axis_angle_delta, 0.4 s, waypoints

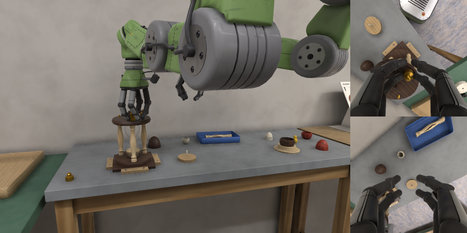R 592 -175 227, 0 1 -100, -82 -58 0, 32, tips 19 -24 146, 18 24 146, -18 24 146, -18 -23 146. L 545 102 189, 0 0 -100, -41 91 0, 7, tips 19 12 145, 18 -11 145, -18 -17 147, -18 18 147. Base. Camera -131 440 334, 79 -58 -20, -60 -80 -1

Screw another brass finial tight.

right position: 0.0 0.0 0.0; gripper: 3.2; thumb: 0.0 -0.1 0.0; index: 0.0 0.0 0.0; middle: 0.0 -0.1 0.0; ring: 0.0 0.0 0.0
left position: 0.1 1.6 0.0; rotation: 0.00 0.00 -1.00 54.4; gripper: 0.0; thumb: 0.0 -0.6 -0.2; index: 0.0 0.7 -0.3; middle: 0.0 1.5 -0.6; ring: 0.0 -1.5 -0.6
base: 0.0 0.0 0.0
